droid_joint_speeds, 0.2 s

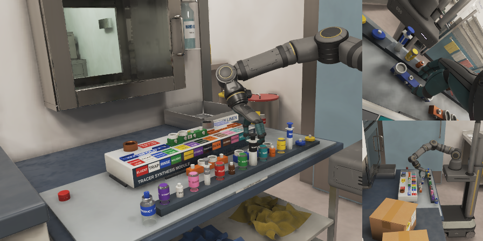R joints 20 70 66 77 -33 94 -125, 420 158 837, 0 0 -100, -98 18 0, 34, tips 13 16 105, 20 63 105, 5 63 105. Torso joints 501. Base. Camera -174 867 1145, 77 -58 -25, -61 -79 -7

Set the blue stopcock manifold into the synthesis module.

[-0.04, 0.12, -0.10, -0.01, -0.07, -0.12, -0.05, 0.57, 0.000, 0.000, 0.000, 0.000, 0.000, 0.000, 0.000, 0.000, 0.000, 0.000, 0.000, 0.000, 0.00]
